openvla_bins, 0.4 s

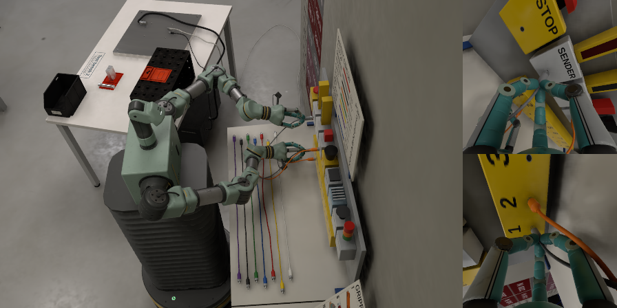R 328 -13 2126, 97 -4 26, -25 16 96, 3, tips 0 -10 144, 9 4 144, -8 4 143. L 308 -157 2030, 97 12 19, 22 -61 -76, 3, tips 0 9 145, 9 -5 146, -9 -4 145. Base. Camera 2553, -11 -61 -78

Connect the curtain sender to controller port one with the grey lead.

136 127 125 128 128 128 0 128 128 128 128 128 128 128 128 128 136 126 125 128 128 128 0 128 125 127 124 130 126 132 131 125 128 128 128
